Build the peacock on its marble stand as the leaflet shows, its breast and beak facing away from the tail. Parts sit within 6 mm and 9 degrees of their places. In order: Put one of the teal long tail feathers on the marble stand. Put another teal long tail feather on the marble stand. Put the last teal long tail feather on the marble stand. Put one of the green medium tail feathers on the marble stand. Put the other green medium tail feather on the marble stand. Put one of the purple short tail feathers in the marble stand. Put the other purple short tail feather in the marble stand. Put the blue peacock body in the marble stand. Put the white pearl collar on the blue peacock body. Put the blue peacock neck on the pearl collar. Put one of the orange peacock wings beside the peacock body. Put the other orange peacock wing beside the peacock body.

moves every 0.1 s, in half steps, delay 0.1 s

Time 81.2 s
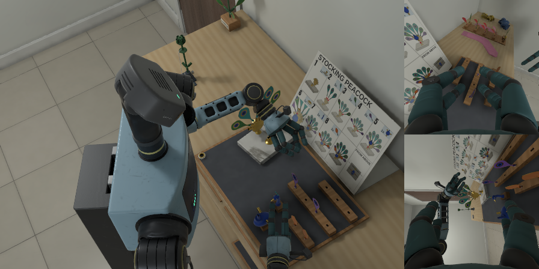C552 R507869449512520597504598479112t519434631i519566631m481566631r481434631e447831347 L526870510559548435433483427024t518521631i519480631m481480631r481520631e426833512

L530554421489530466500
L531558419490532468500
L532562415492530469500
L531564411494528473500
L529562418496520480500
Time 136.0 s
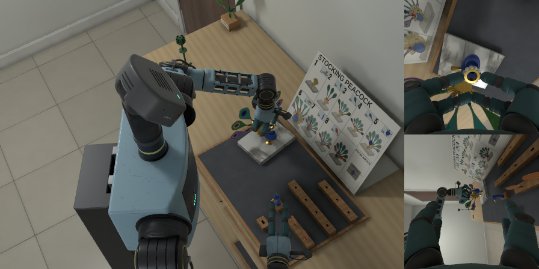C552 R507869449511520597504598479112t519434631i519566631m481566631r481434631e447832347 L502894556497600504448502415023t519521610i519481608m481494608r481506608e432812546

L497508499
L499508498
L497512499
L497516499
L497518499
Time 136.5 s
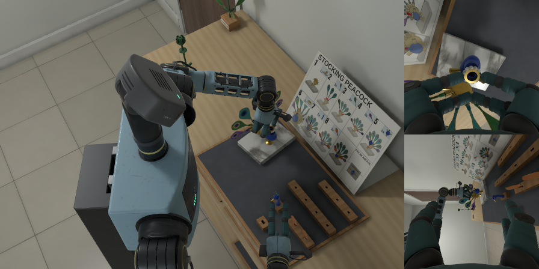C552 R507869449511520597504598479112t519434631i519566631m481566631r481434631e447832347 L502896556497600505448502415023t519521610i519481608m481494608r481506608e433813546

L497516499
L497512499t500497498i500503499
L497508499
L497504499499500498500
hold
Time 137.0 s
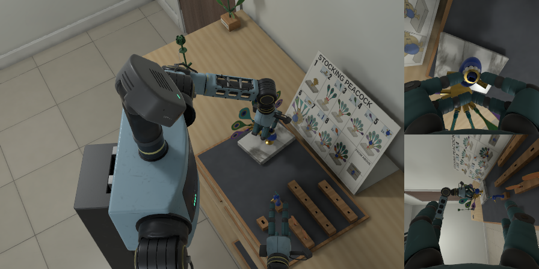C552 R507869449511520597504598479112t519434631i519566631m481566631r481434631e447832347 L501900556497600504448502415023t519520609i519481608m481494608r481506608e434814545

hold
hold
Lt500499499i500502499m500501499r500499499
Lt500500501i500500499m500499500r500499500
Lt500502500i500498500m500498500r500502500
Lt500504500i500496500m500496500r500505500
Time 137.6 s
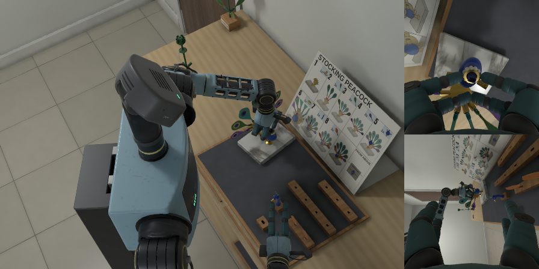C552 R507869449511520597504598479112t519434631i519566631m481566631r481434631e447832347 L501900556497600504448502415025t519521609i519479609m481492608r481507608e433814545

Lt500506501i500494502m500487500r500514500
Lt500505502m500485501r500516501
L499496496t500501500i500498500m500487501
Lt500498499i500501499
hold
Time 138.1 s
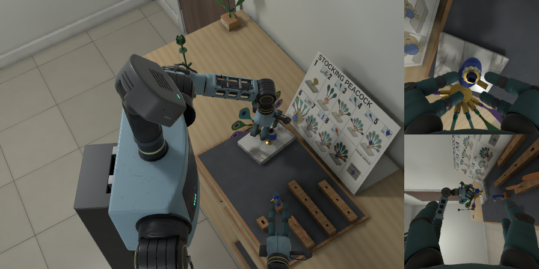C552 R507869449511520597504598479112t519434631i519566631m481566631r481434631e447832347 L501900556497600504448502415034t519525610i519475610m481478609r481523609e433814545

L497498499
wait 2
L497486499
L499474496
L502462493500502500500
L507456489500506500500
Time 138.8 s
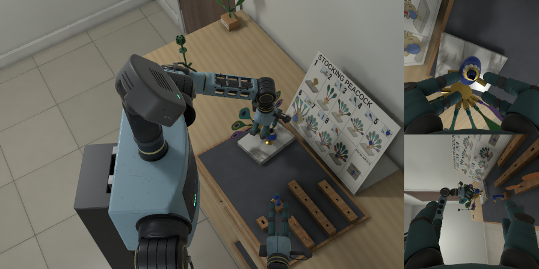C552 R507869449511520597504598479112t519434631i519566631m481566631r481434631e447832347 L502897556497600504448502415032t519524609i519476609m481476609r481524609e433813546

L511458488501510502500
L511464488503510501500
L508476491500508500500
hold
L501494496500502500500
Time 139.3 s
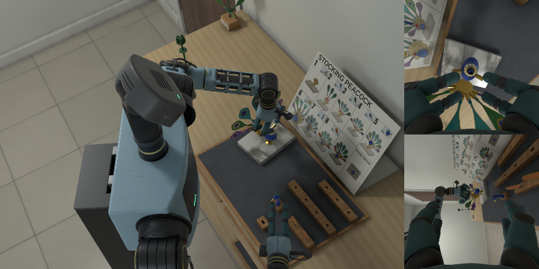C552 R507869449511520597504598479112t519434631i519566631m481566631r481434631e447832347 L504890554497600505443502418032t519524609i519476609m481476609r481524609e433810547

hold
hold
hold
Lt500502503i500499503m500498503r500502503
Lt500511512i500490512m500489512r500511512
Lt500524520i500474521m500474521r500526521
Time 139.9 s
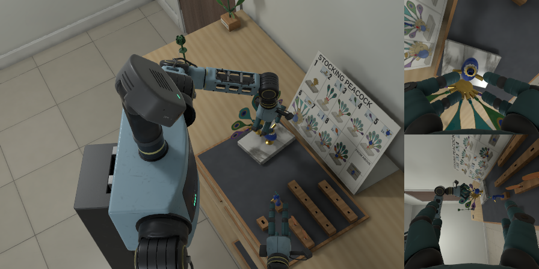C552 R507869449511520597504598479112t519434631i519566631m481566631r481434631e447832347 L504890554497600505443502418037t519527613i519474612m481474613r481526612e433810547

Lt500536518i500466519m500466519r500534519
Lt500531511i500468512m500468512r500531512
Li500482504m500482504r500518504
Lt500507500i500489500m500489500r500511500
hold
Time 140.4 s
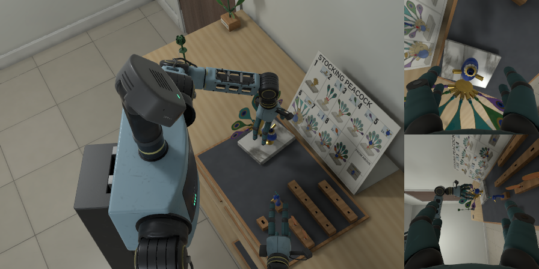C552 R507869449511520597504598479112t519434631i519566631m481566631r481434631e447832347 L504890554497600505443502418112t519565632i519437631m481437632r481563632e433810547

hold
L497484499t500489500i500512500m500512500r500488500
L499470496m500512500r500488500
L498462486500506500500t500489500i500512500m500511500r500488500
L498466473502514499500t500490499i500511499m500510499r500490499
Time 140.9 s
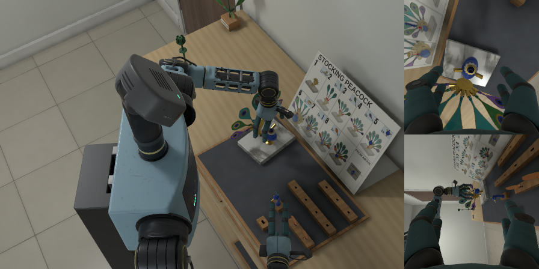C552 R507869449511520597504598479112t519434631i519566631m481566631r481434631e447832347 L504887554497600505442502418093t519555632i519446631m481445632r481555631e432809548

L500472460502524499500t500490500i500511500m500511500r500489500
L504478453502530499500t500489500i500512500m500511500r500489500
L509484447502538499500t500488500i500512500m500511500r500488500
L512488444504544499500t500489500i500512500m500511500r500488500
L514492445504548499500t500489500i500512500m500511500r500488500
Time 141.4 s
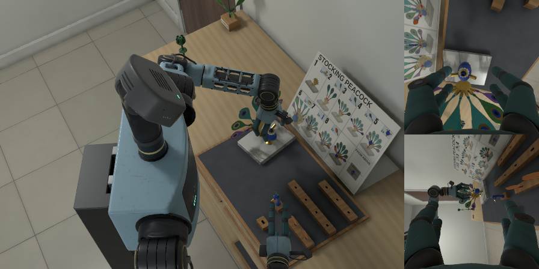C552 R507869449511520597504598479112t519434631i519566631m481566631r481434631e447832347 L505882544499600507426504433061t519538631i519461631m481460631r481539631e433807550

L517496447504548499500t500488500i500512500m500511500r500488500
L517500447503548497500t500488500i500512500m500512500r500488500
L519504446503548497500t500489500i500511500m500512500r500488500
L521506447503550497500t500494500i500505500m500506500r500494500
L524508449503550497500t500496500i500504500m500506500r500495500
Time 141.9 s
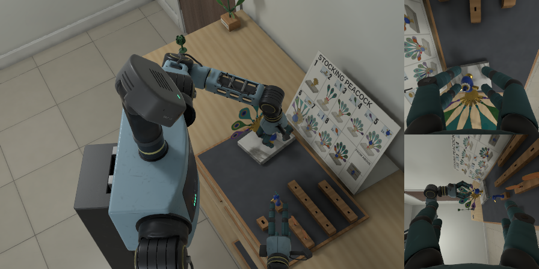C552 R507869449512520597504598479112t519434631i519566631m481566631r481434631e447832347 L509883534504599510407507463029t519522632i519477631m481475632r481524631e437808550

L524510449503550497500t500496499i500504499m500505499r500496499
L524512449501550497500t500499500i500502500m500504500r500498500
L523516447502550499500
L522518449502550499500
L520520450504548499500t500501500
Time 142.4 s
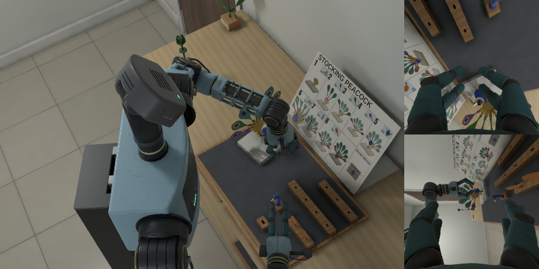C552 R507869449512520597504598479112t519434631i519566631m481566631r481434631e447832347 L515886523508599510400508499025t519521631i519479631m481479631r481521631e442812548

L518522450504548501500
L514522452504550501500
L512524452505550503500
L508524453505550503500
L505524455505548503500
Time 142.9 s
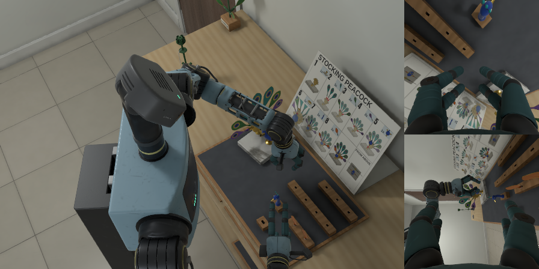C552 R507869449512520597504598479112t519434631i519566631m481566631r481434631e447832347 L518891513511599510406506534026t519521631i519479631m481479631r481521631e448816544

L500524454505548503500
L496526455505550503500
L492526454505550503500
L486526456504550501500
L482526455504548501500
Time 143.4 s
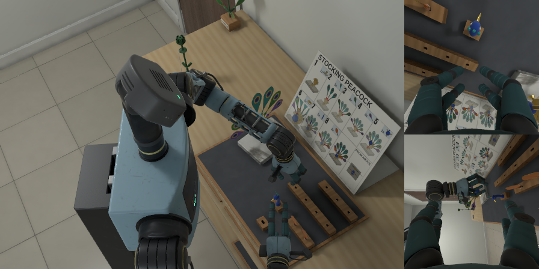C552 R507869449512520597504598479112t519434631i519566631m481566631r481434631e447832347 L517897504512599510424503565026t519521631i519479631m481479631r481521631e451819540

L477526455504546501500
L474526456504540501500
L472524458504534501500
L473524467503526501500
L477526474500520500500
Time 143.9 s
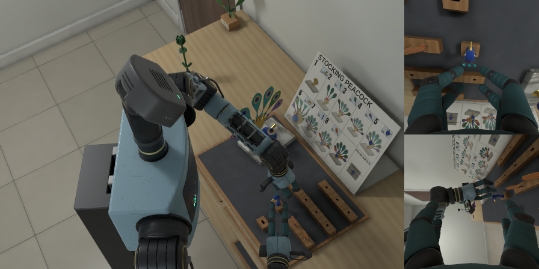C552 R507869449511520597504598479112t519434631i519566631m481566631r481434631e447832347 L512902496514598510445500584026t519521631i519479631m481479631r481521631e451821538

L486530483500512500500
L493532492
L497524499
hold
hold
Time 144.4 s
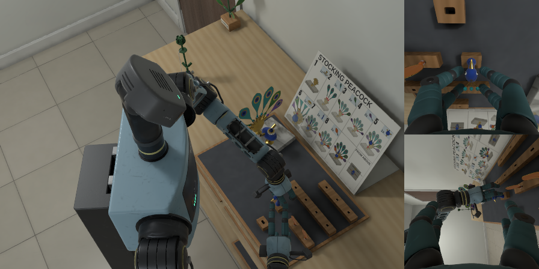C552 R507869449512520597504598479112t519434631i519566631m481566631r481434631e447832347 L511908494515599509450500587026t519521631i519479631m481479631r481521631e451823536

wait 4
L500500500
hold
hold
hold
L499498498t500494500i500505500m500506500r500494500
hold
L502498499i500505500m500506500
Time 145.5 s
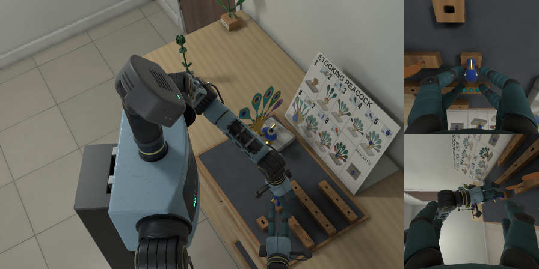C552 R507869449511520597504598479112t519434631i519566631m481566631r481434631e447832347 L511908494515599509450500587022t519519631i519480631m481481632r481519631e451823536

Lt500494500i500505500m500506500r500494500
Lt500494500i500505500m500506500r500494500
L497500499i500505500
Lt500499499i500501499m500502499r500498499
Lt500496498i500506497m500507497r500494497
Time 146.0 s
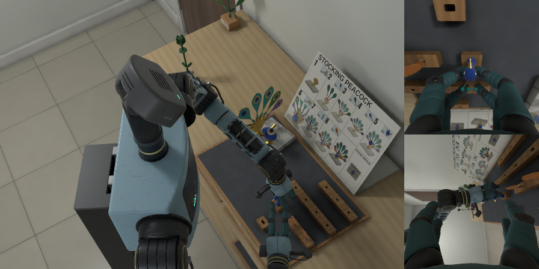C552 R507869449511520597504598479112t519434631i519566631m481566631r481434631e447832347 L512908494515599509450500587008t519511631i519487631m481489632r481511631e451823536

Lt500495498i500507497m500507497r500493497
Lt500496499i500506498m500505498r500495498
hold
hold
L498488501t500496499m500503499
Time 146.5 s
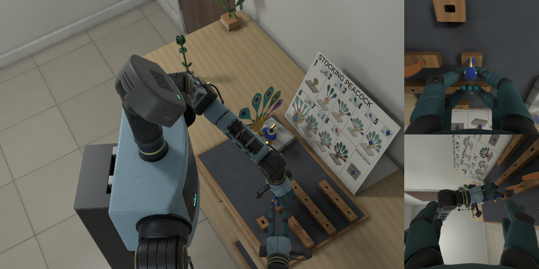C552 R507869449511520597504598479112t519434631i519566631m481566631r481434631e447832347 L511908494515599509450500587005t519510631i519488630m481494630r481507629e451823536

L498476501i500506498r500497499
L498462501
L498454501t500496498i500507498m500504498r500496499
L498452507500494500500
L497454516500486500500t500495498i500508498m500505498r500495499
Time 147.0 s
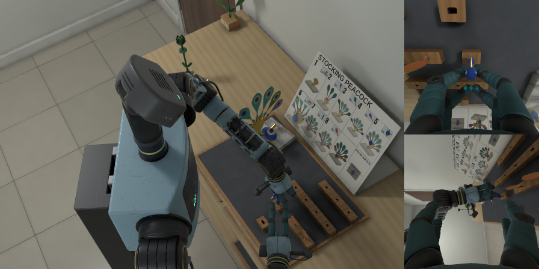C552 R507869449511520597504598479112t519434631i519566631m481566631r481434631e447832347 L511902494515598509450500586004t519509631i519489630m481494629r481507629e451820539

L495460523500478500500i500509497m500506498r500494498
L493464530500470500500t500494498m500507497r500493497
L492468534500464500500i500509496
L491470537500458500500i500508497m500506497r500494497
L491474537499454503500t500496498i500507497m500505498r500496498
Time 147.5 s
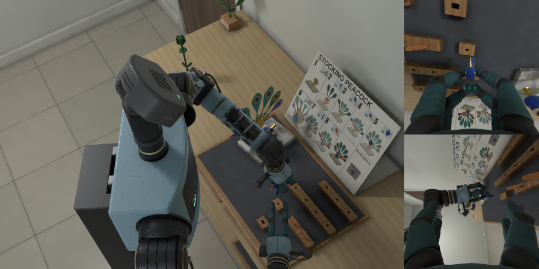C552 R507869449511520597504598479112t519434631i519566631m481566631r481434631e447832347 L511894500513599511434500576003t519509631i519489631m481494630r481506630e448817543

L491474538499452503500i500506497m500504498r500497498
L492476540499452503500t500497499i500505498m500503499r500498499
L490476543500454500500r500497499
L490476547500454500500t500495498i500507497m500505498r500495498
L490476549500454500500m500506497
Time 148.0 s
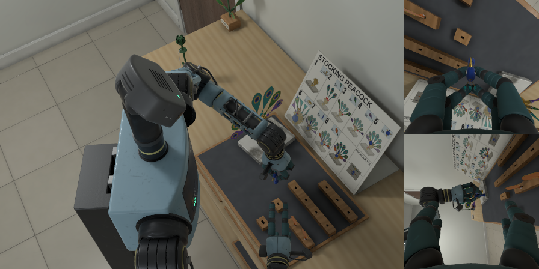C552 R507869449511520597504598479112t519434631i519566631m481566631r481434631e447832347 L509889508508599513413500549003t519509631i519489630m481494630r481507630e446814546

L489478552499452503500m500506498
L490478554498452501500m500505498
L489480558500452500500
L489480560502454499500
L490480562502454499500i500507498
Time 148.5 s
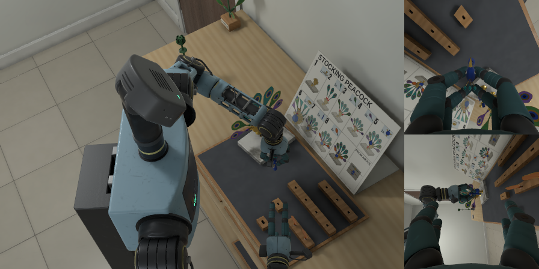C552 R507869449511520597504598479112t519434631i519566631m481566631r481434631e447832347 L507885520503599514401500517003t519509630i519489630m481494630r481507630e442808550

L490480562502454499500t500496499
L489482564502454499500i500506498m500504498r500496498
L489482566503452501500
L490484568503452501500t500497499i500505498m500503499r500497499
L489484566504452501500i500504499m500502500r500498500e492474513
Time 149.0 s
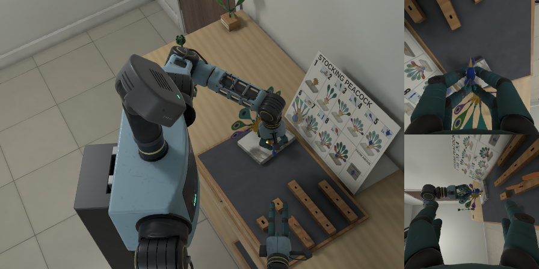C552 R507869449511520597504598479112t519434631i519566631m481566631r481434631e447832347 L505881534497599515401500483003t519509631i519489631m481494630r481507630e439803553

L489486566504454501500t500498499i500503499m500501500r500499500
L489486566504454501500t500499499i500502499m500500499r500499500
L489488566503456501500m500500499r500500499
L491490566502460499500t500499500i500502499r500501500
L491492559502466499500t500497499i500504498m500502499r500499499
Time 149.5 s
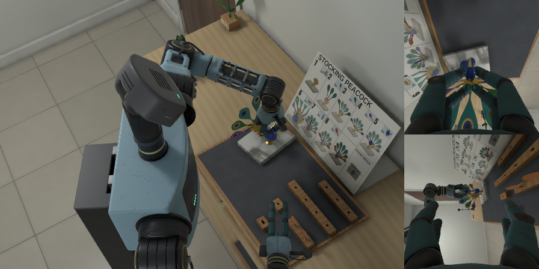C552 R507869449511520597504598479112t519434631i519566631m481566631r481434631e447832347 L504878548492599515412500452005t519509631i519489631m481493630r481508630e438799555

L491496553502472499500t500494498i500508497m500506498r500494498
L492502540502480499500t500493497i500509496m500508497r500492497
L494508527502486499500m500507497r500493497
L496508514t500495498i500508497m500505498r500494498
Lt500496498m500504498r500496498
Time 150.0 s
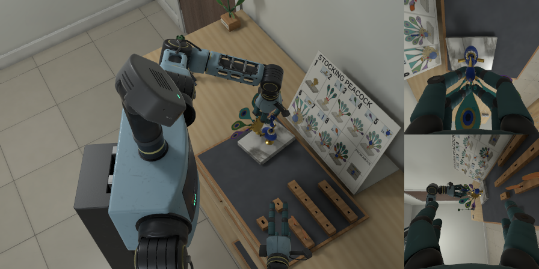C552 R507869449511520597504598479112t519434631i519566631m481566631r481434631e447832347 L503879557490598514422500437003t519508630i519489630m481495630r481507630e437799555

Lt500496499i500507498
Lt500497499i500506498m500503499
Lr500496499
Li500505498r500497499
Lt500497499i500504498m500502499r500498499
Lt500498499i500503499m500501499r500499499
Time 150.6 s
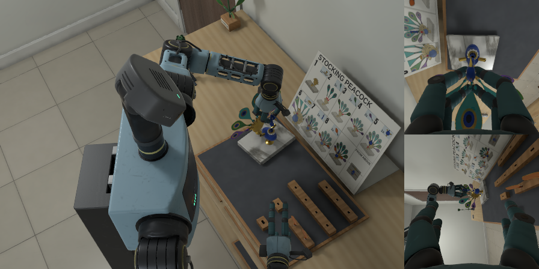C552 R507869449511520597504598479112t519434631i519566631m481566631r481434631e447832347 L503879558489598514422501437004t519509631i519489631m481494630r481507630e437799555

Li500502499m500501500
L497496497t500499499m500501500r500499500
Lt500497499i500504498m500502499r500498499
Lt500496499i500507498m500504499r500496499
Lt500495498i500508497m500506497r500494497
hold
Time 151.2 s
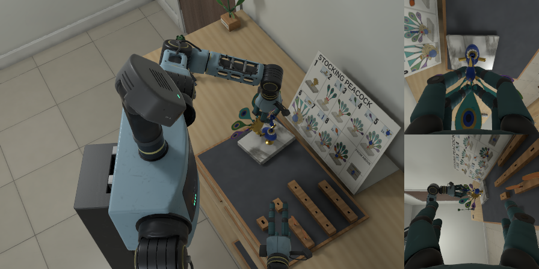C552 R507869449511520597504598479112t519434631i519566631m481566631r481434631e447832347 L503879558489598514422501437004t519509631i519489631m481494630r481507630e437799555

Lt500496498m500504498r500496498
L497502499497502499500t500497499i500505498m500502499r500498499
L495506497496504495500r500497499
L495510497494506494500t500496499i500507498m500504499r500496499
L495510497
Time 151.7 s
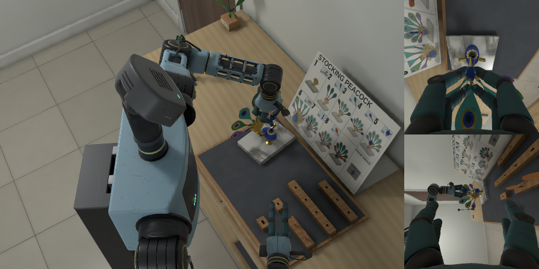C552 R507869449511520597504598479112t519434631i519566631m481566631r481434631e447832347 L502880558491599513422501438004t519509631i519489631m481494630r481507630e435799555

L497510497i500506498
L497510499t500497499i500505498m500502499r500497499
L499510498t500498499i500504498m500501499r500499499
L497510499i500503499r500499500
L497510499t500499499i500502499m500500499r500500499
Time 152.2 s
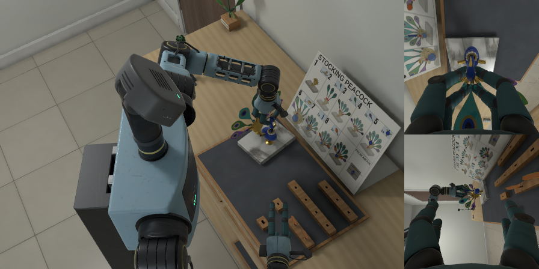C552 R507869449511520597504598479112t519434631i519566631m481566631r481434631e447832347 L502882558492599511421501439004t519509631i519489631m481494630r481508630e435800554

L497510499m500499500r500500501
L497512499
L497514499t500497499i500505498m500503499r500497499
L497512499t500494498i500508497m500507498r500493497
L497510499r500494497
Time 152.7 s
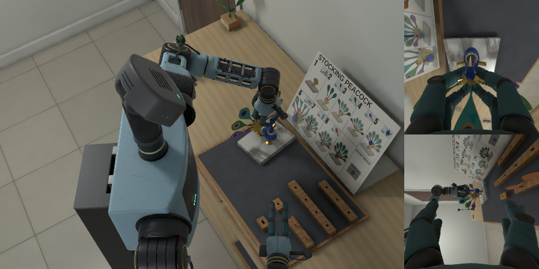C552 R507869449512520597504598479112t519434631i519566631m481566631r481434631e447832347 L502885558492599511421501439004t519509631i519489631m481493630r481508631e436801554

Lt500495498m500505498
Lt500497499i500506498m500503499r500497499
Lt500498499i500505498m500502499r500498499
Lt500499500i500504499m500501500r500499500
Li500503499m500500499
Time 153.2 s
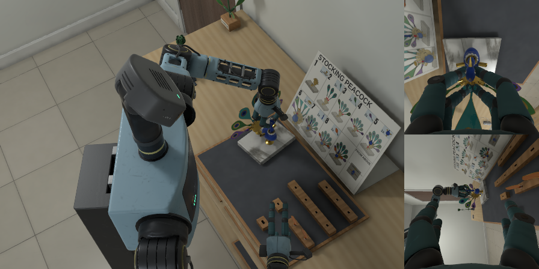C552 R507869449512520597504598479112t519434631i519566631m481566631r481434631e447832347 L502886558493599511421501439003t519509631i519489631m481494630r481508630e436802553

Lt500499500m500499500r500500499
Li500502500
hold
Li500501499r500500501
Lt500499500i500501499r500500501
Lt500501500i500499499m500499500r500501500
Lt500504500i500497500m500497500r500503500
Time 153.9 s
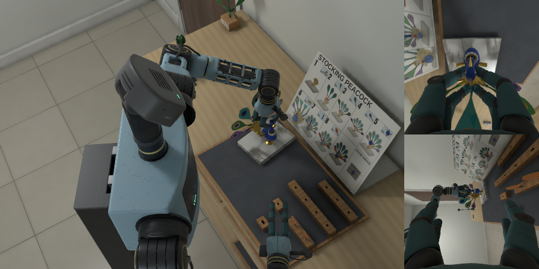C552 R507869449511520597504598479112t519434631i519566631m481566631r481434631e447832347 L502886558493599511421501439005t519509631i519488631m481493630r481509631e436802553

Lt500506500i500495500m500494500r500505500
Lt500510499i500490500m500489500r500510500
Lt500508500i500494500m500490501
Lt500505500m500492501r500507500
hold
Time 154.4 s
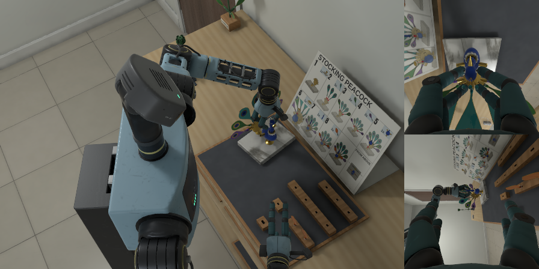C552 R507869449511520597504598479112t519434631i519566631m481566631r481434631e447832347 L502886558493599511421501439023t519519631i519480631m481483631r481517631e436802553

hold
hold
hold
L497496499
L499482496
L499466496
